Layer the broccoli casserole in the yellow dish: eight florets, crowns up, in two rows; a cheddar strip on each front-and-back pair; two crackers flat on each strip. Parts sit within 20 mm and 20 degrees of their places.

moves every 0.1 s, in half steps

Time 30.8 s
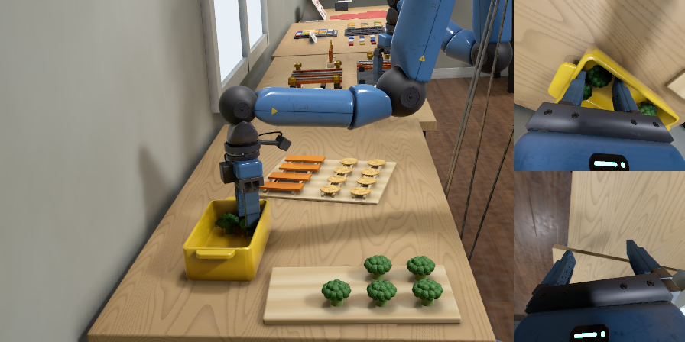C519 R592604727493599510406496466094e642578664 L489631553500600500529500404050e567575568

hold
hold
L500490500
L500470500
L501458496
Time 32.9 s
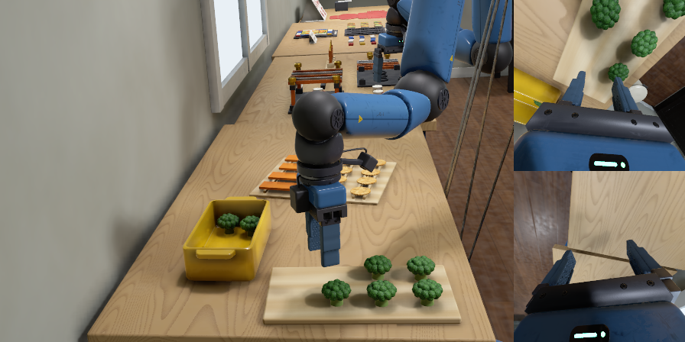C519 R592604727493599510406496466094e642578664 L522622488500600501528501404050e572574549

L525500451
L515500473
L505500491498502499500
hold
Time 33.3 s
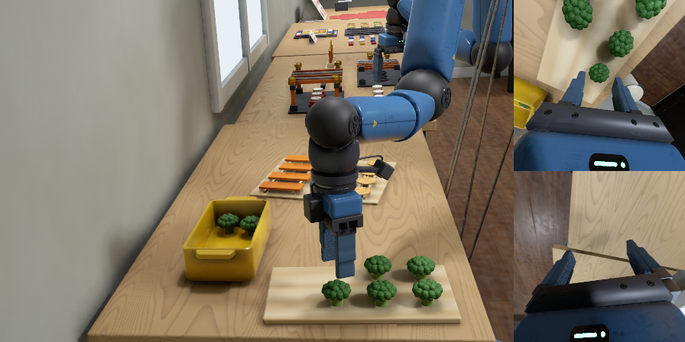C519 R592604727493599510406496466094e642578664 L526622481500600500527500404050e572572546

hold
hold
L500518500500500500505
L503538499
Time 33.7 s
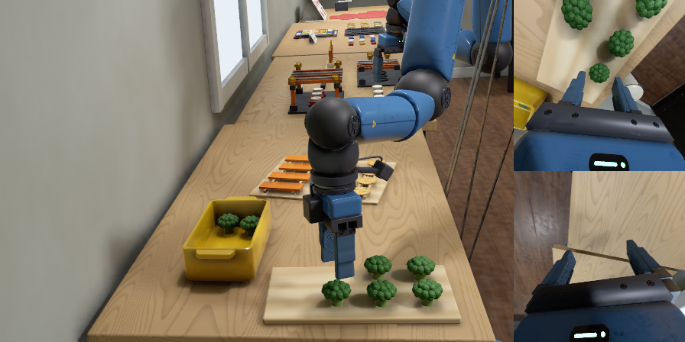C519 R592604727493599510406496466094e642578664 L526623481500600500527500404050e572572546

L503540499
L502532501
L500522500
L500514500
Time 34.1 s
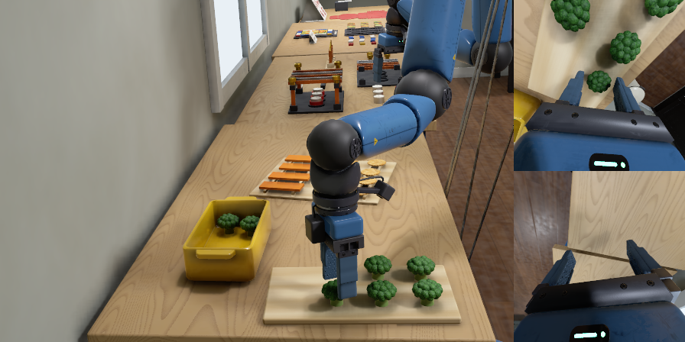C519 R592604727493599510406496466094e642578664 L526632481500600500527500404055e573573546

L500506500
hold
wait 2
L500498500500500500497
L500498500500500500496
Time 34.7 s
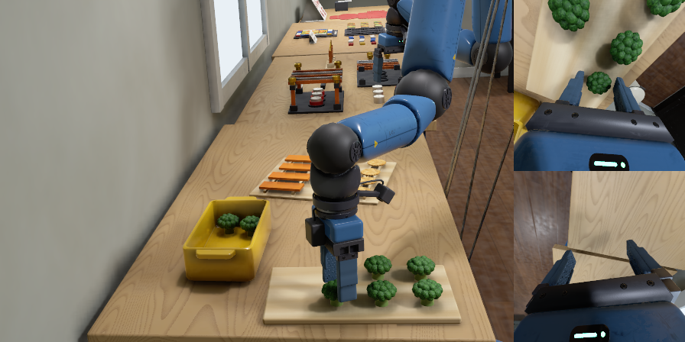C519 R592604727493599510406496466094e642578664 L526632481500600500527500404055e573573546

hold
L500500500
L500500500500500500497
hold
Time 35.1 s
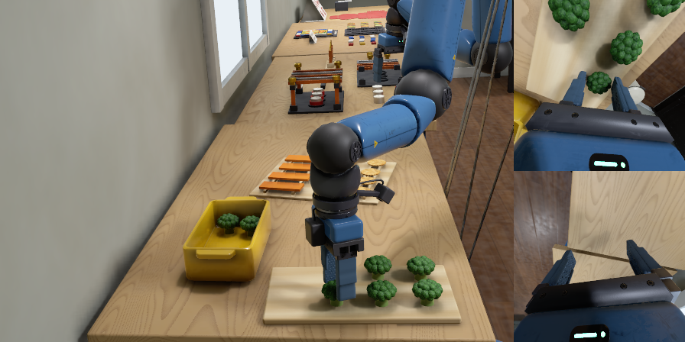C519 R592604727493599510406496466094e642578664 L526632481500600500527500404048e573573546

L500500500500500500497
hold
L500500500500500500497
hold
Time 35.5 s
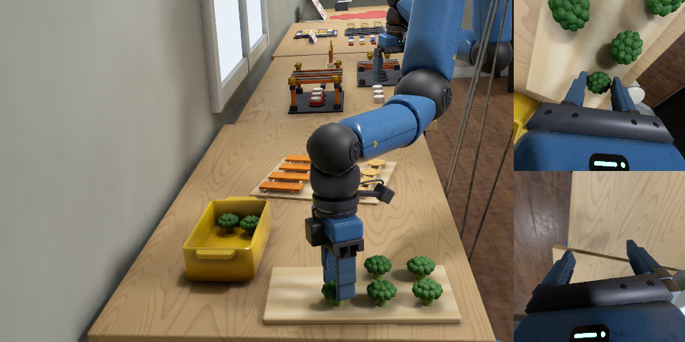C519 R592604727493599510406496466094e642578664 L526632481500600500527500404045e573573546

L500490500
L500470500
L499452502
L494442504
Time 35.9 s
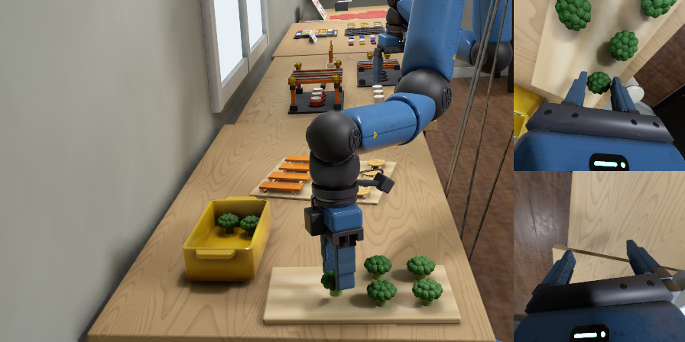C519 R592604727493599510406496466094e642578664 L526628481500600500527500404044e573573546

L478446516
L456458532
L436472546500498500500
L425486555
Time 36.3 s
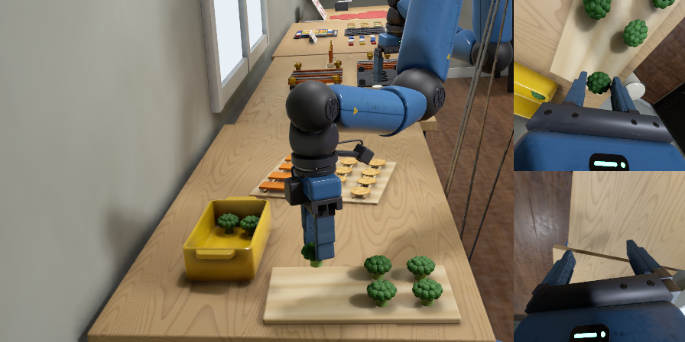C519 R592604727493599510406496466094e642578664 L517617488500600500528500404044e569572547

L420496558
L419498560
L420498558
L420500558
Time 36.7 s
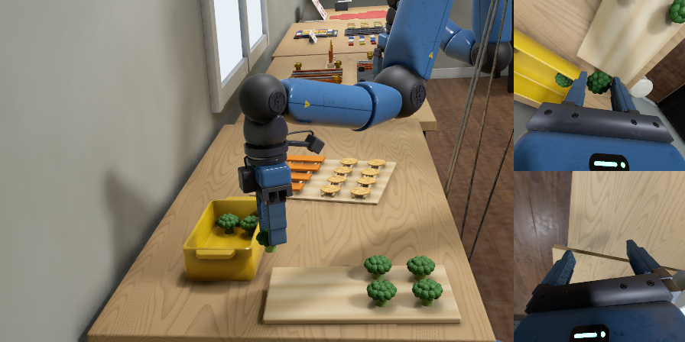C519 R592604727493599510406496466094e642578664 L499616501500600499528499404044e561570549

L420500558
L419500560502498501500
L422498556
L428498552
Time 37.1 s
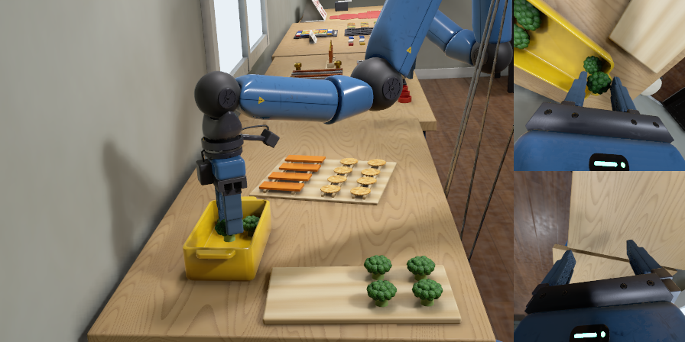C519 R592604727493599510406496466094e642578664 L481616514501600500529500404044e551566551

L442500542
L461500529
L477498518
hold
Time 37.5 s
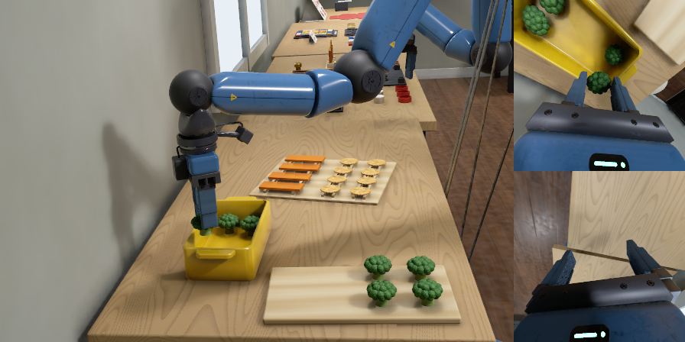C519 R592604727493599510406496466094e642578664 L471616521500600500529500404044e544563552

hold
hold
hold
L502532501
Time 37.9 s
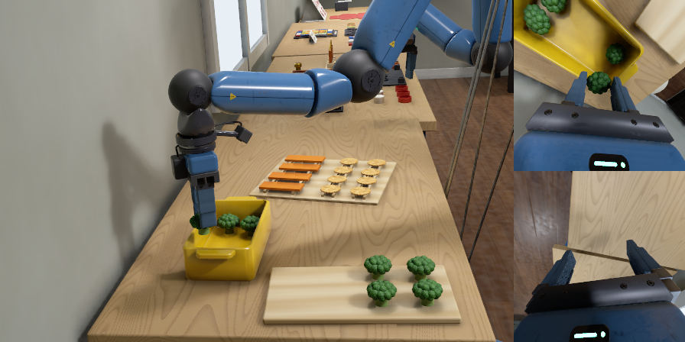C519 R592604727493599510406496466094e642578664 L471616521500600500529500404044e544563552

L502562501
L503564499
L501550498
L500532500
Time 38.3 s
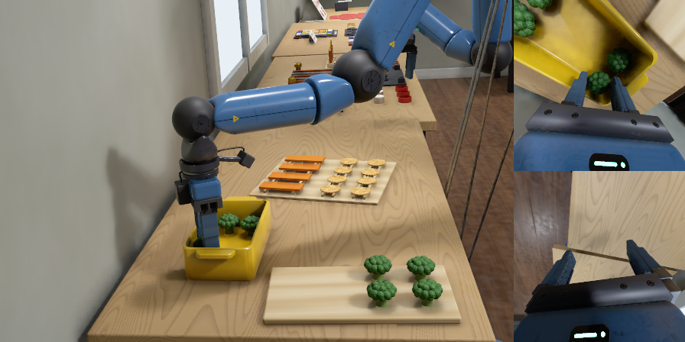C519 R592604727493599510406496466094e642578664 L472629521500600500529500404044e544563552

L502516501
L502506501
hold
hold
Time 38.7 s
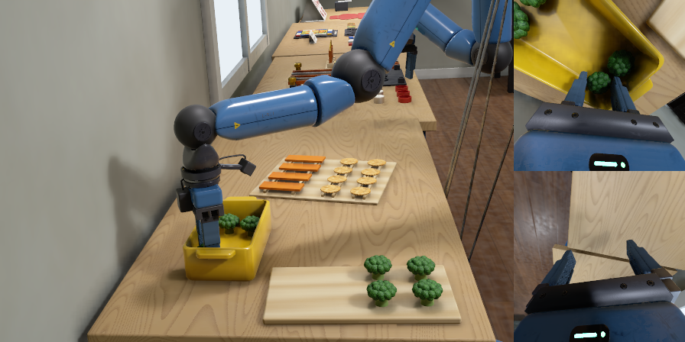C519 R592604727493599510406496466094e642578664 L472631521500600500529500404044e544563552

L500498500500500500505
hold
hold
L500500500
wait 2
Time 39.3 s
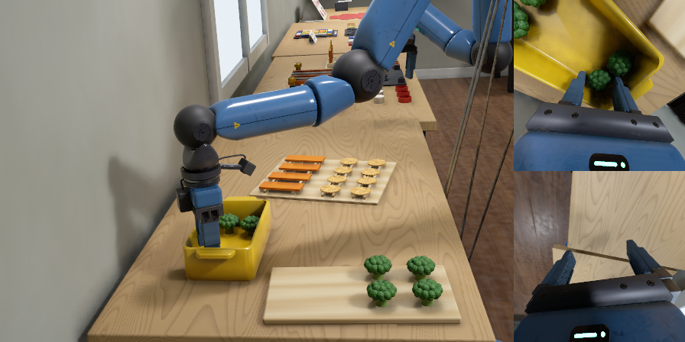C519 R592604727493599510406496466094e642578664 L472631521500600500529500404049e544563552

L500496500
L500478500
L502460501
L507454498
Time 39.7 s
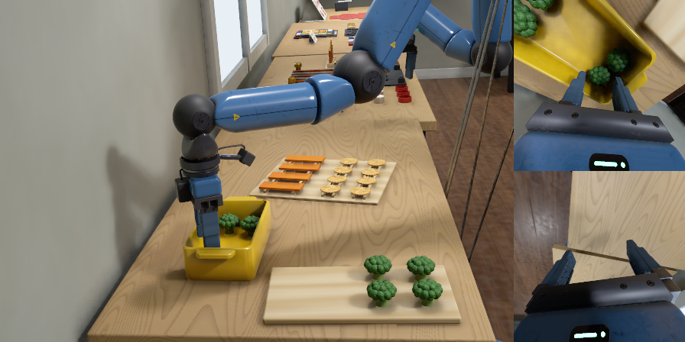C519 R592604727493599510406496466094e642578664 L472626521500600500529500404049e545563553

L519458494
L545470485
L570484479500498500500
L589494473500496500500
